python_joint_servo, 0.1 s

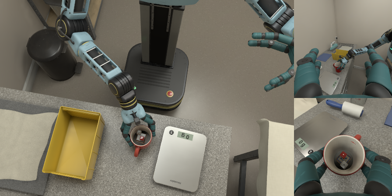R joints 34 18 -54 93 -158 57 -68, 566 22 66, 60 40 -70, 56 -83 0, 72, tips 19 -41 131, 19 48 131, -19 44 131, -19 -40 131. L joints 5 46 42 113 -50 89 -132, 384 314 432, 36 -93 -7, -93 -35 -5, 112, tips 19 66 131, 19 -66 131, -19 -66 131, -19 66 131. Torso joints 823. Camera 726 76 1057, -30 -6 -95, -18 98 0
right.servo_j([0.601, 0.314, -0.942, 1.629, -2.764, 0.987, -1.178])
right.gripper.move(0.072)
right.move_thumb(0.019, -0.041, 0.131)
right.move_index(0.019, 0.048, 0.131)
right.move_middle(-0.019, 0.044, 0.131)
right.move_ring(-0.019, -0.040, 0.131)
left.servo_j([0.085, 0.803, 0.738, 1.968, -0.874, 1.546, -2.307])
left.gripper.move(0.112)
left.move_thumb(0.019, 0.066, 0.131)
left.move_index(0.019, -0.066, 0.131)
left.move_middle(-0.019, -0.066, 0.131)
left.move_ring(-0.019, 0.066, 0.131)
torso.move(0.823)

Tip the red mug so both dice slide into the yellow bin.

right.servo_j([0.601, 0.314, -0.942, 1.627, -2.763, 0.985, -1.178])
right.gripper.move(0.054)
right.move_thumb(0.019, -0.023, 0.129)
right.move_index(0.019, 0.013, 0.127)
right.move_middle(-0.019, 0.013, 0.126)
right.move_ring(-0.019, -0.015, 0.127)
